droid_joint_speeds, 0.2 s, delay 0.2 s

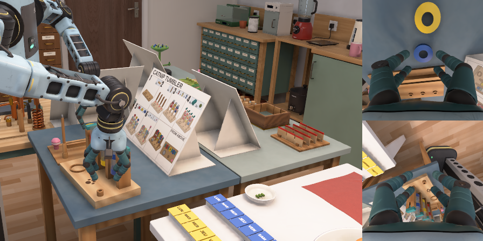R joints 71 90 -94 120 91 -70 -152, 332 -340 171, -10 19 -98, -100 -1 10, 36, tips 18 -26 131, 19 26 131, -19 26 131, -19 -26 131. L joints 58 80 -110 128 -132 56 75, 261 294 51, 0 0 -100, 98 21 0, 49, tips 18 33 131, 19 -33 131, -19 -32 131, -19 32 131. Torso joints 795. Base. Camera 361 -1252 661, 16 92 -36, 99 -16 4

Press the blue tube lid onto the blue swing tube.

[0.00, -0.01, 0.00, -0.01, 0.00, 0.00, 0.00, 0.68, 0.000, 0.000, 0.000, 0.000, 0.000, 0.000, 0.000, 0.000, 0.000, 0.000, 0.000, 0.000, -0.08, -0.27, -0.16, -0.37, -0.12, -0.25, 0.09, 0.56, 0.000, 0.000, 0.000, 0.000, 0.000, 0.000, 0.000, 0.000, 0.000, 0.000, 0.000, 0.000, 0.001, 0.000, 0.000, 0.00]
